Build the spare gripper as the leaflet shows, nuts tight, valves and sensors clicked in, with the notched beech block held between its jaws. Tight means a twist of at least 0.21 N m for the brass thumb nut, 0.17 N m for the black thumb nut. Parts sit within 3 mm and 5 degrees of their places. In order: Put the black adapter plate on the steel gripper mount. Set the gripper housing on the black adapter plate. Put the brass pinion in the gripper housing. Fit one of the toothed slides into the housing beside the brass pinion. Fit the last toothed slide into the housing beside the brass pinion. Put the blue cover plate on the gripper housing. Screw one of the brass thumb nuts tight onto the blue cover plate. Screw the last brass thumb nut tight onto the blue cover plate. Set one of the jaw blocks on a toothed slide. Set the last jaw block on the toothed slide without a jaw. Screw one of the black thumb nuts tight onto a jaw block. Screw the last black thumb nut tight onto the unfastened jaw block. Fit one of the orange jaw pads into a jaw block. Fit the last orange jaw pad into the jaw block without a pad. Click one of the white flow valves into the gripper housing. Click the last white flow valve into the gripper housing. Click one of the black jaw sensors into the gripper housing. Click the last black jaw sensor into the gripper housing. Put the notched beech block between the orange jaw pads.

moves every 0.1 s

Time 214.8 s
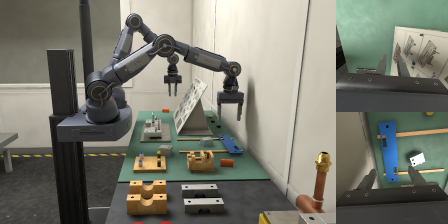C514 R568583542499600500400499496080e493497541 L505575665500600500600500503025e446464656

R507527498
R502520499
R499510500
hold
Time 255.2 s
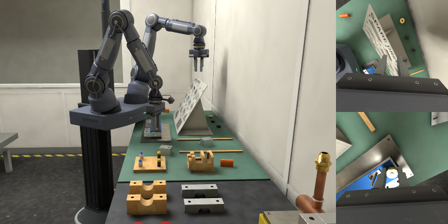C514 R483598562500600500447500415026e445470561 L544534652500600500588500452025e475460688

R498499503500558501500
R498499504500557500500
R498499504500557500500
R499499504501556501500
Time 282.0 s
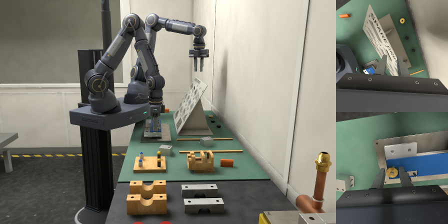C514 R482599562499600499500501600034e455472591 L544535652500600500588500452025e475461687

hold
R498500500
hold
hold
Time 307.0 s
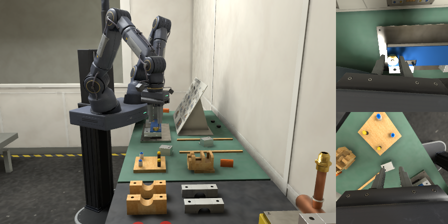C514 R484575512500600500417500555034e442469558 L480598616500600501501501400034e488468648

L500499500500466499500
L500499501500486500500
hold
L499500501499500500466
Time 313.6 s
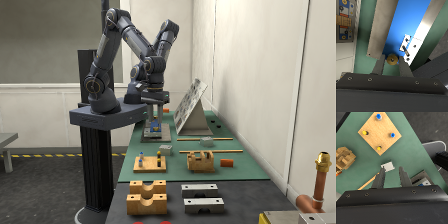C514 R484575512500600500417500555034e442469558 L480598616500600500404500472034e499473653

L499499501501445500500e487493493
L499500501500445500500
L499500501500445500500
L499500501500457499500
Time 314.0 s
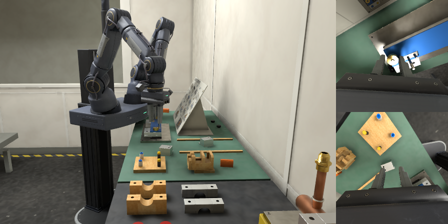C514 R484575512500600500417500555034e442469558 L480598616500600501460500409034e493470650

L500499500500478499500
L500500501500494500500
L500500501
L499500501500501500466
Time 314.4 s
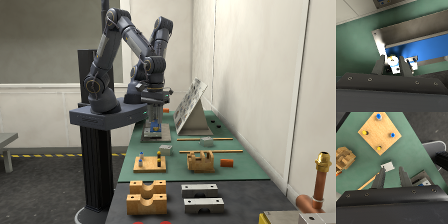C514 R484575512500600500417500555034e442469558 L480598616500600501470501405034e491469649

hold
L499499501500500500500
hold
hold
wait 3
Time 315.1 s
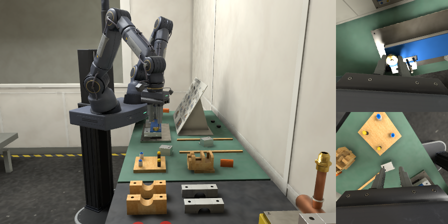C514 R484575511500600500417500555034e442469558 L480598616500600501470500405027e491469649

L500500502500522500500
L500500502500544500500e518507508
L500500502500555500500
L500500502500555500500
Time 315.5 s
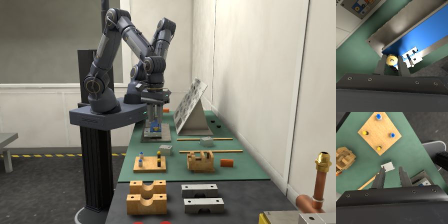C514 R484575511500600500417500555034e442469558 L480598616500600501429500430027e496471651

L500500502500556500500
L500500502500556501500
L499500502500556501500
L499500502500556500500
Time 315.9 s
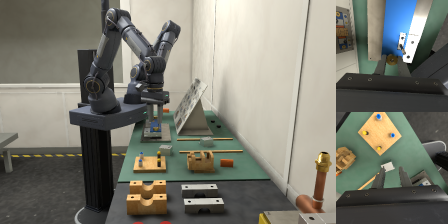C514 R484575511500600500417500555034e442469558 L480598616500600501400500491027e502475654

L499500502500556500500
L499500502500556501500e519513508
L499500502500556501500
L499500502500556501500
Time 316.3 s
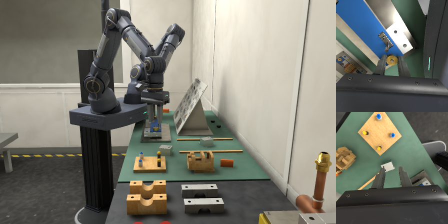C514 R484575511500600500417500555034e442469558 L480598616500600500430500571027e509479657

L499500502500555500500
L499500502500556500500
L499500502500556500500e515514507
L499500502500557500500
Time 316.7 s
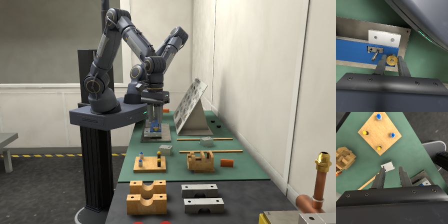C514 R484575511500600500417500555034e442469558 L480598616500600500500500600027e514484659

L499500502500556501500
L499500502500557501500
L499500502500556500500
L499500502500556500500
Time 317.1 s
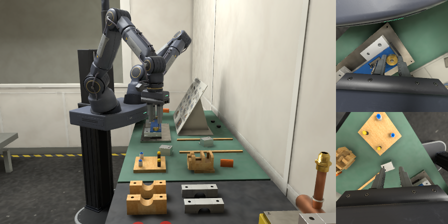C514 R484575511500600500417500555034e441469558 L480598616500600501564500577027e518488661

L499500502500556500500e512514505
L499500502500556501500
L499500502500555501500
L499500502500553501500
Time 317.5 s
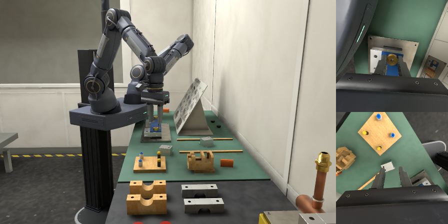C514 R484575511500600500417500555034e442469558 L480598616500600500600500509027e522493663

L499500502500533500500
L499500502500514500500
hold
hold
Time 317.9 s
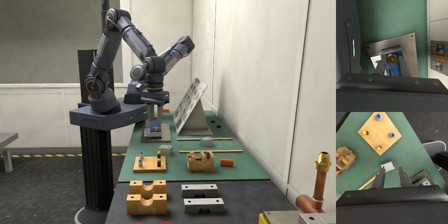C514 R484575511500600500417500555034e442469558 L480598616500600500595500470027e524495663

L499500502500500500514
L499500502500500500507
hold
hold
L500499501500496500500
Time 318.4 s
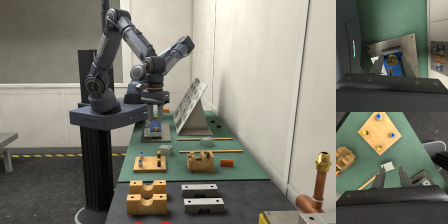C514 R484575512500600500417500555034e442469558 L480598616500600501595500470036e524495663

L500499501500478500500
L499499500500458500500e496494498
L499499500500447500500
L499500500500445500500
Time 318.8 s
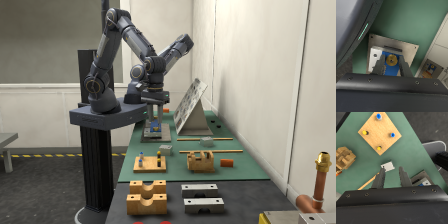C514 R484575512500600500417500555034e442469558 L480598616500600501596500527034e522492663

L499500501500445500500
L499499501500444499500
L500499501500444499500
L499499500500446500500e492491496
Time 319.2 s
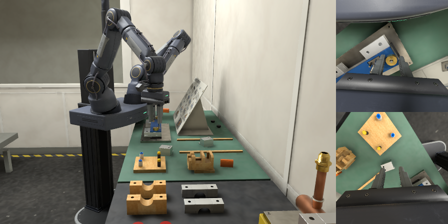C514 R484575512500600500417500555034e442469558 L480598616500600500557500582034e517487661

L499500501500445500500
L500500501500445500500
L500500501501445500500
L499499500501444500500
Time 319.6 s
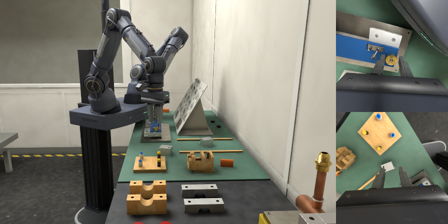C514 R484575512500600500417500555034e442469558 L480598616500600501482499598034e513483659

L499499500500445499500
L499499501500446499500e488491496
L499500501500445500500
L499500501500445500500
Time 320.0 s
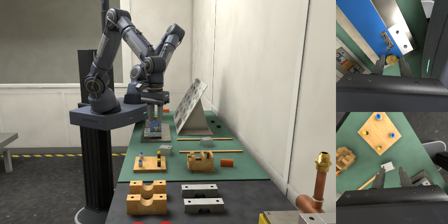C514 R484575512500600500417500555034e442469558 L480598616500600501413499549034e508479657

L500499501500444500500
L499499501500445499500
L499500501500445500500
L499500501500444500500
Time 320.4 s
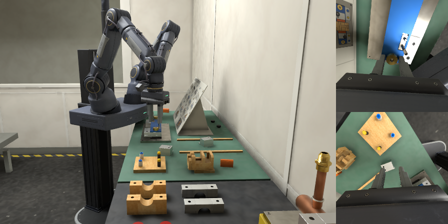C514 R484575512500600500417500555034e442469558 L480598616500600500402500482034e501474654

L500499500500445500500e487493494
L500499500501444499500
L499500501500446500500
L499500501500449500500
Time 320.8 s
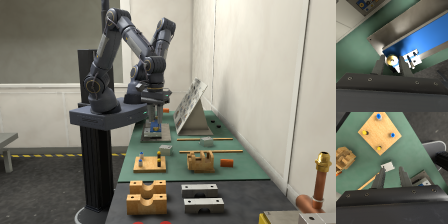C514 R484575511500600500417500555034e442469558 L480598616500600501451500413034e494471650

L499499501500467500500
L500499501500487500500
hold
L500500501500500500466
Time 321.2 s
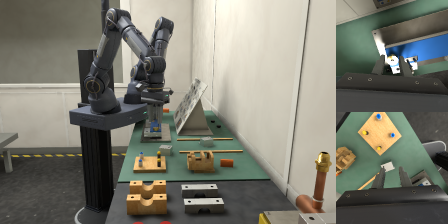C514 R484575512500600500417500555034e442469558 L480598616499600501470501405034e492470650

hold
L499500501
hold
hold
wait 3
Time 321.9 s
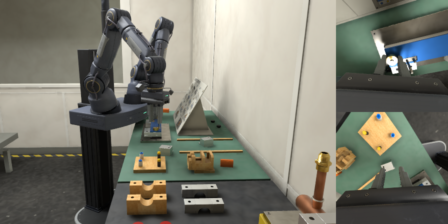C514 R484575511500600500417500555034e442469558 L480598616500600500470500405027e492470649

L499500502500523500500
L499500502500545500500
L499500502500556500500e521510509
L499500502500556500500
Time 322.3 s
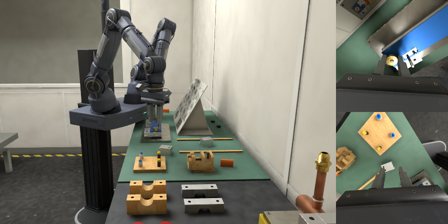C514 R484575511500600500417500555034e442469558 L480598616500600501429500430027e496472651

L499500502500558500500
L499500503500557500500
L499500503500558501500
L499500503500557501500
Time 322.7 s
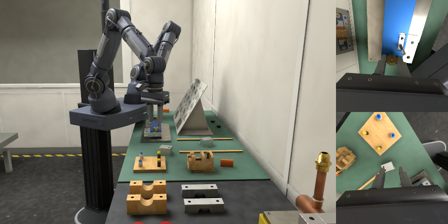C514 R484575511500600500417500555034e442469558 L480598616500600500400500492027e503475654

L499500503500558500500
L500500503500557500500
L500500503501557500500e518514507
L500500503501558500500
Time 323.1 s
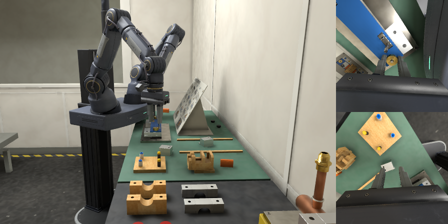C514 R484575511500600500417500555034e442469558 L480598616500600500432500574027e509480657

L500500502500558500500
L500500502500557500500
L500500502500557500500
L500500502500558500500
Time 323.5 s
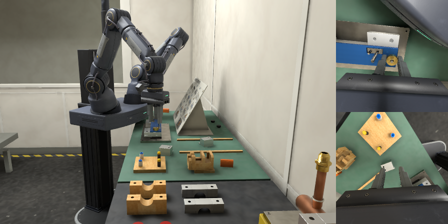C514 R484575512500600500417500555034e442469558 L480598616500600500506500600027e514484659

L500500502500558500500e515514506
L500500502500557500500
L500500502500556501500
L500500502500557501500
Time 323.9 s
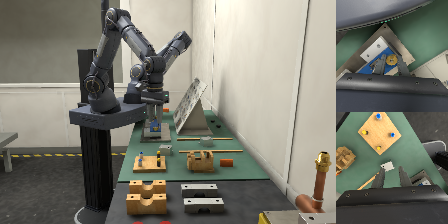C514 R484575511500600500417500555034e442469558 L480598616500600500576500565027e519489661

L500500502500557500500
L500500501500553500500e510513504
L500500501500535500500
hold
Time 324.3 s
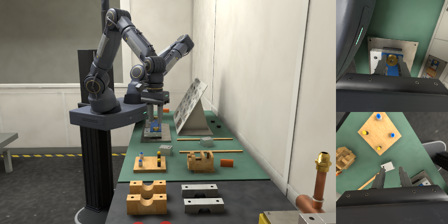C514 R484575512500600500417500555034e442469558 L480598616500600501600500502027e523494663

L499500500500503500500
hold
L499500500500503500500
L499500500500515500500
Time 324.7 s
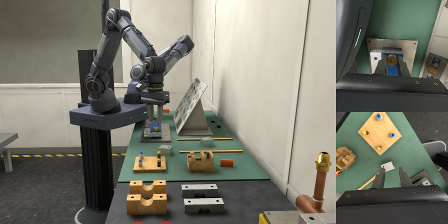C514 R484575512500600500417500555034e442469558 L480598616500600501600500497026e523494662

L499500500499526500500
L499500501499522500500
L499500501
hold
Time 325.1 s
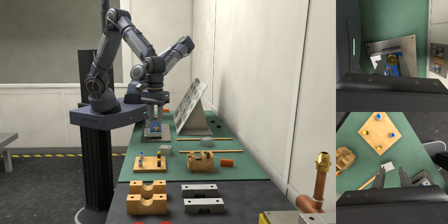C514 R484575512500600500417500555034e442469558 L480598616500600500597500475027e524495663

hold
L499500501500501500514
L499500501500501500508
hold
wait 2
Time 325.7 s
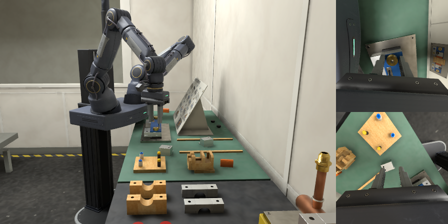C514 R484575512500600500417500555034e442469558 L480598616500600500596500474035e524495663

hold
hold
hold
R509502506500495500500 L499488501
R521506513500490500500 L501475502500498500500
